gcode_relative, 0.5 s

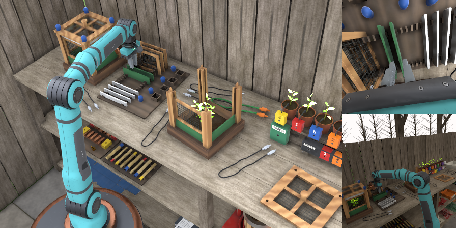R 694 217 960, 0 0 -100, -100 -9 0, 19. Base. Camera -479 -1197 2298, 51 52 -69, 65 -76 -9

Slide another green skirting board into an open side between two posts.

G91 G1 X2.9 Y-29.2 Z-30.0
